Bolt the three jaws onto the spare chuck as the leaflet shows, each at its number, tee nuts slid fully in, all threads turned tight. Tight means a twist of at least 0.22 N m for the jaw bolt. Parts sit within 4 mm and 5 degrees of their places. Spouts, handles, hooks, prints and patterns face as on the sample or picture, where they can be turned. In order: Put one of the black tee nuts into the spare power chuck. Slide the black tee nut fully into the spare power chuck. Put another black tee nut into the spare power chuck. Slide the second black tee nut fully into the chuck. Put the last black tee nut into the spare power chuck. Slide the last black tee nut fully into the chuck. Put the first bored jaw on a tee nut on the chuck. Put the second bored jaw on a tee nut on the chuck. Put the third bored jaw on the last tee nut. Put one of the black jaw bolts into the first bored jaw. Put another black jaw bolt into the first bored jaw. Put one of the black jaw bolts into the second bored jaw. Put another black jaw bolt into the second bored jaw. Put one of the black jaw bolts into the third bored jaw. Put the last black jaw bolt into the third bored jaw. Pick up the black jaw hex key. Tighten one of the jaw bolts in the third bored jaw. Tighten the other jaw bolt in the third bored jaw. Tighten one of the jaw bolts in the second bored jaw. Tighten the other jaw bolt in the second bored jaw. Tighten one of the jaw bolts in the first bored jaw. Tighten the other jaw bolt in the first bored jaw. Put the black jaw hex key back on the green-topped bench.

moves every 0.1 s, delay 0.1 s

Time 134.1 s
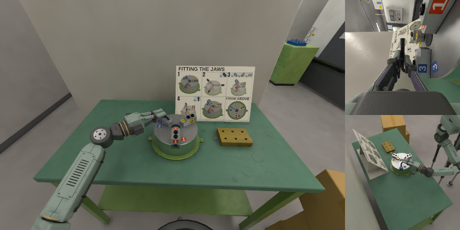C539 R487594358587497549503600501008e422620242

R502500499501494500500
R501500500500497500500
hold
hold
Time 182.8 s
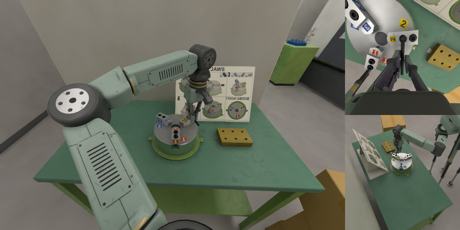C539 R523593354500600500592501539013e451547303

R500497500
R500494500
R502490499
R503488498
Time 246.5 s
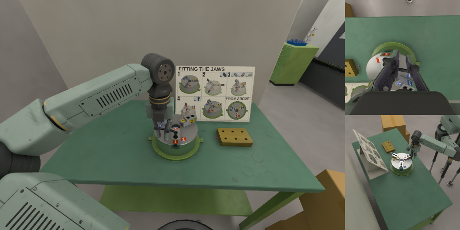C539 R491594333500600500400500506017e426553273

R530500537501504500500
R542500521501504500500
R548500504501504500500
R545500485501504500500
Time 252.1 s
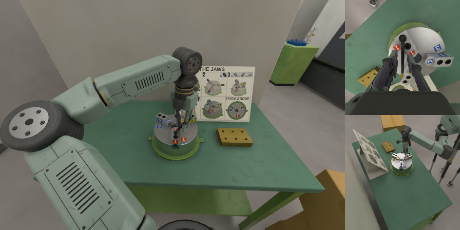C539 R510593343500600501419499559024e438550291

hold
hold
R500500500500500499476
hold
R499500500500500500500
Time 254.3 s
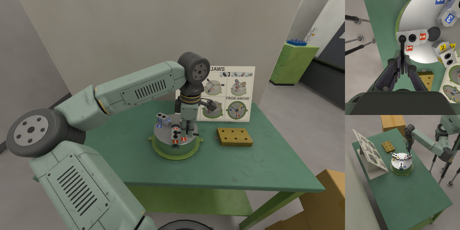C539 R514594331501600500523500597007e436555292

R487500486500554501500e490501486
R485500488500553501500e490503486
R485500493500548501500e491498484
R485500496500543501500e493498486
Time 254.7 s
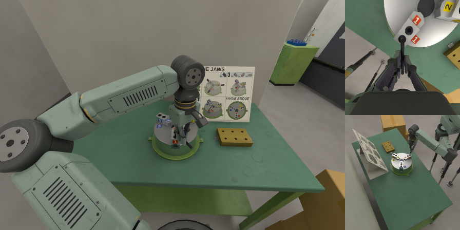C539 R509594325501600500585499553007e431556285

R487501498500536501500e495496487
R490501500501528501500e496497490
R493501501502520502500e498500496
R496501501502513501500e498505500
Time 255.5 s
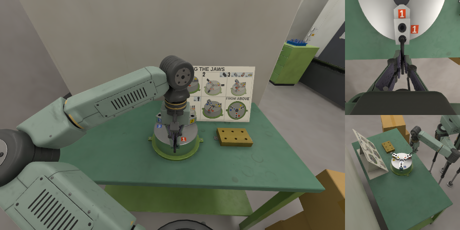C539 R503594323500600498600500493007e428557280

R502500500502494500510
R502500500502495501500
hold
R500500500500500500500
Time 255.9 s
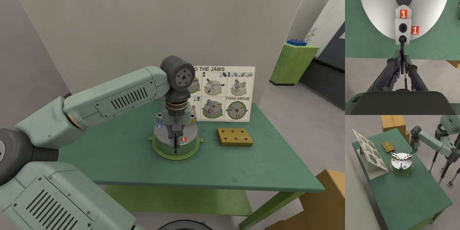C539 R504594323500600499600500499012e428555279

R500500500500500499500
R500500500500500496500
R499499500500500492500
R498500500500500483500
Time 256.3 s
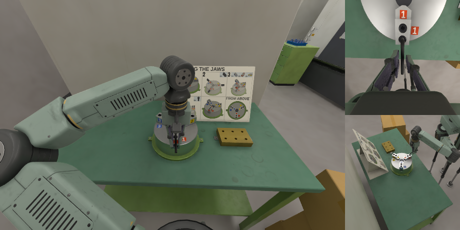C539 R504594323504600499600496499017e426558278

R498500500500500475500
R498500500500500470500e479561472
R497501500500500465500
R497501500499500464500
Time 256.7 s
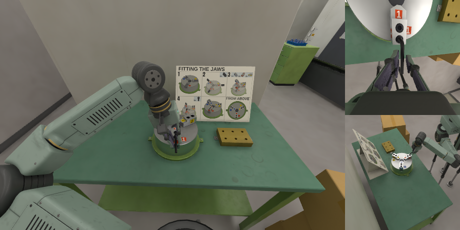C539 R503594323541591500591459499017e418584267

R497501501499500463500e501578471
R498502501500500464500
R498502500500500464500
R498503500500500465500
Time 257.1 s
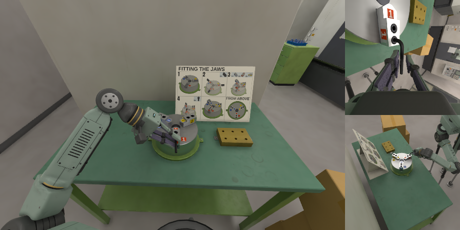C539 R501594323583556499556417500017e422618256

R498503500500500467500e532566482
R499503500500501471500
R499502500500501476500
R500502500499500484500
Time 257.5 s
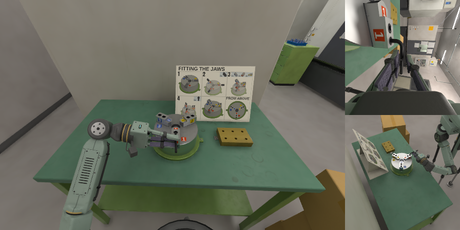C539 R501595323599513499513401499017e436642250

R500501500499500491483
R500500500500500496500
hold
hold
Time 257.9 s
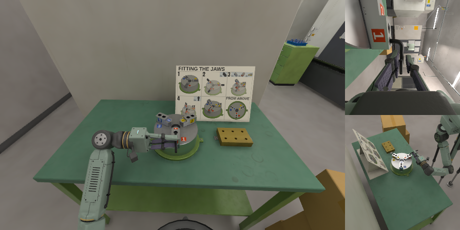C539 R501596323600500499500400500010e440647249

hold
hold
hold
hold
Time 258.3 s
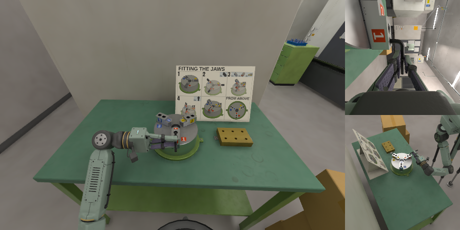C539 R501596323600500499500400500008e440646249

R500498500
R500496500
R500493499e495494501
R500491499e494493501
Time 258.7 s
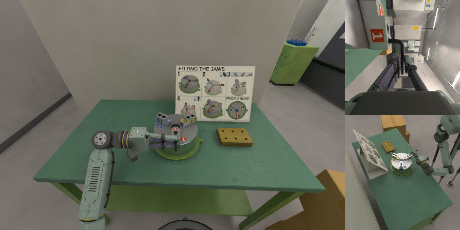C539 R501595323600500499500400500008e440646249

R500494500
hold
hold
hold
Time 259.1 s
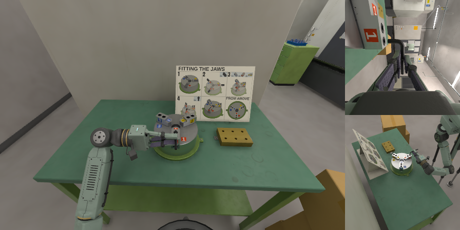C539 R501592323600500499500400500008e438644250

R498496500497500501500
R494492501492500502500
R489491502485500504500
R484493502478499506500
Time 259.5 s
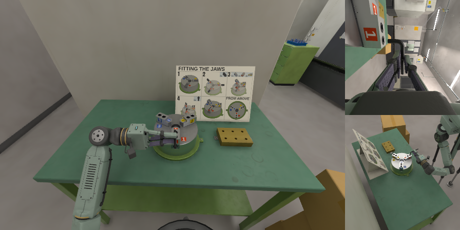C539 R499591323600502499502400506008e436642250

R478496503470498508500e474463492
R475499504466496509500e473458490
R474500505464495510500e475456490
R474501505464494510500e478455491
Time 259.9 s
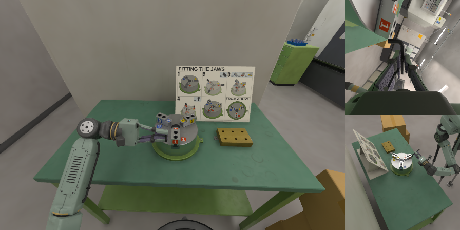C539 R489589325599514499512415551008e423623246

R473501504463492510500
R474501504464491510500
R474500505465490511500
R473501505465488511500e489450494
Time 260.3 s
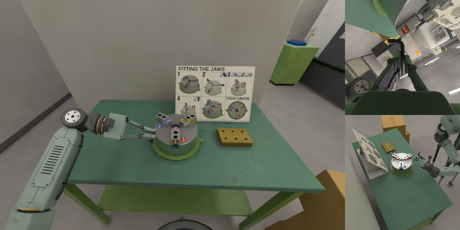C539 R479590327596526499514450585008e418608244

R474501504466487510500e492450493
R473500504466485510500
R474500505467484510500
R474501505467483510500
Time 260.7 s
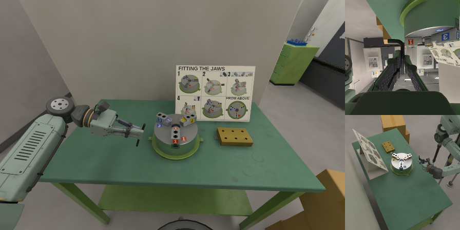C539 R466589329591542500497507600008e414582241

R473501504467482511500e503455501
R474501504469481510500e505455502
R474500505470480510500
R473501505470479511500
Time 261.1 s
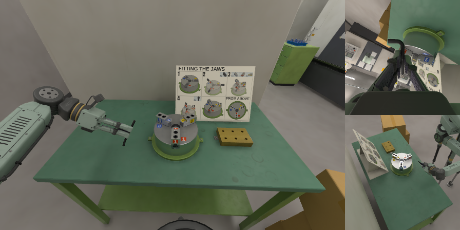C539 R455590331583555500467549580008e416565242

R473501505470477511500
R473501504471476510500
R473500504473475510500e508477508
R473501505473474511500e506484509
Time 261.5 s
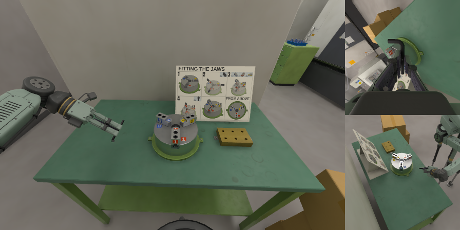C539 R444590332575566500441568543008e419554244

R474503505475474511500e503493510
R473504505475472510500e501499509
R473506504476470510500e501499508
R473507504478471510500e502497508
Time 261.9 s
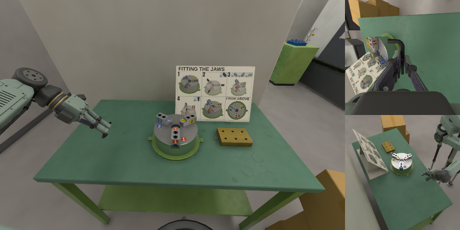C539 R431592335563578500423562482008e421550249

R473509505479470511500e501500508
R473510505480469511500e501500508
R473512504481468510500e500503508
R474513504483468510500e501499509
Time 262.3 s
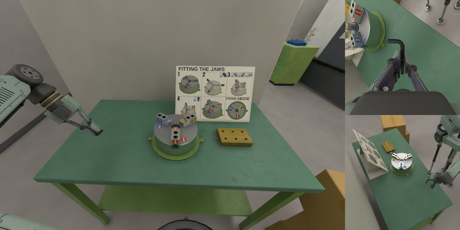C539 R419596337550587500436537432008e421551253

R473515504484466511500e500501506
R472516505485465511500e501500507
R472518505486465510500e502498509
R473520505487465510500e503497509
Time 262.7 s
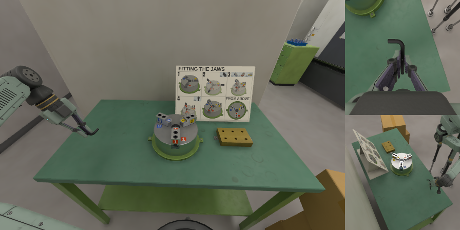C539 R407602338536593500475510404008e422550256

R473521504489465510500e500503506
R473522504490464510500e499506506
R473524504491463511500e500503507
R473525505493463511500
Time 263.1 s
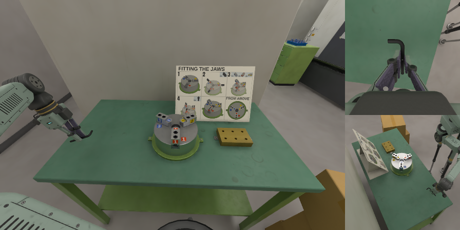C539 R397611340524597500521495402008e422552259

R474525505495464510500
R473525504496464510500
R476523504497467509500
R479519504498471508500
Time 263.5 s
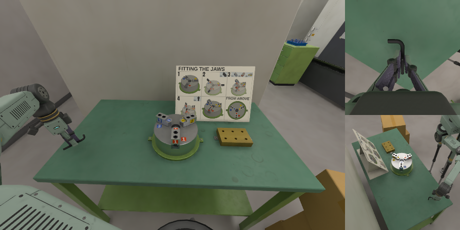C539 R385621342509600500569493428008e422553262

R485513503499480506500
R491508501500488504500
R496506500500494502500
R499505500
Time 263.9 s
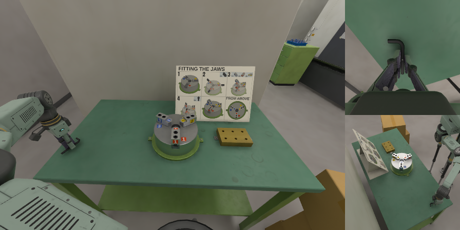C539 R378628343500600500589500455008e423555265

R501505500
R501504500
hold
hold
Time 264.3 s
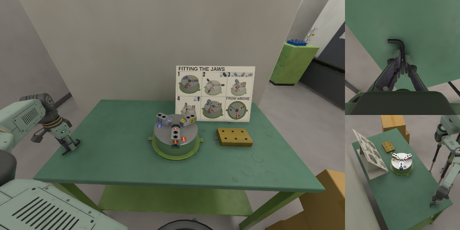C539 R378630343500600499589500455008e422555266

hold
R500500500500500500510
hold
hold
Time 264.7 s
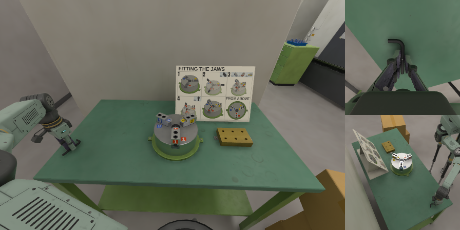C539 R378630343500600499589500455014e422555266

hold
hold
hold
R500493500
R500484500
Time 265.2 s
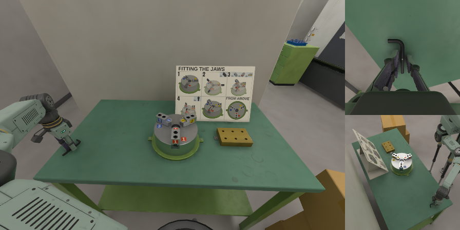C539 R379629343500600499589500455018e423555265

R500469500501500502500e502489494
R500462500502500503500e501490490
R499473500502500502500e497501491
Re493515494
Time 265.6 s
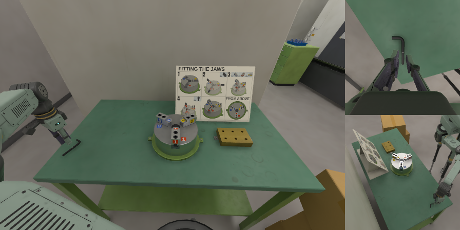C539 R378617343497600502589504455018e423551263

R499500500e491522496
R500501500e491525497
R500500500e492526499
Re494526499
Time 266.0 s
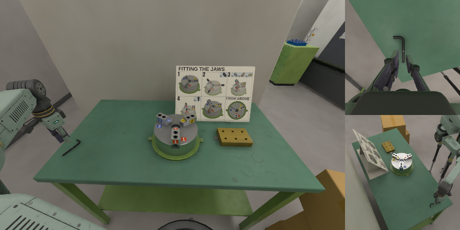C539 R378616343497600502589504455018e420559261

R500499500500500501540e495523500
R500482500503500504540e497507492
R499462501507500509540e499488481
R499457501511500513535
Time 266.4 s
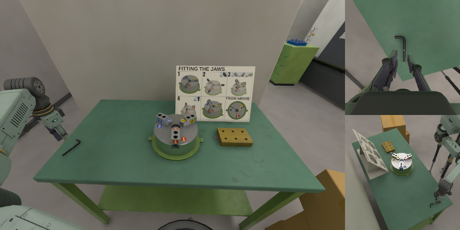C539 R378608343490599507589512456033e418565257

R499466501512500515500
R499479501511500514500
R499489501509500511500
R499496500507500507500
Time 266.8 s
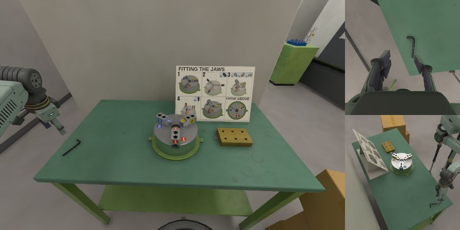C539 R378598344473594521585534459060e417561247

R500499500505500504500
R500500501502500502500
hold
R500501500
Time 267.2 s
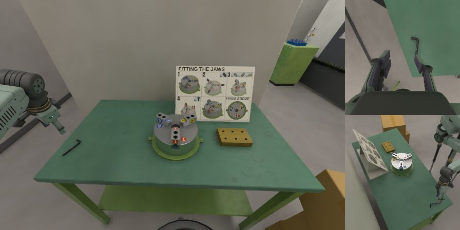C539 R378597344467591526582541461060e417561242

hold
hold
hold
hold
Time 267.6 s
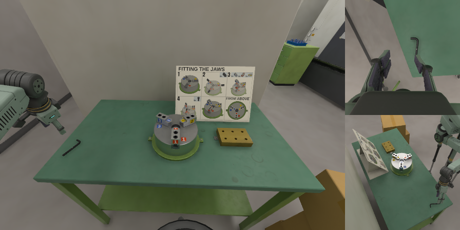C539 R378598344467591526582541461060e417561241

hold
hold
hold
hold
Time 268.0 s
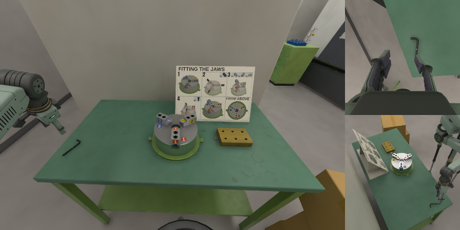C539 R378598344467591526583541461060e417561242

hold
hold
hold
hold
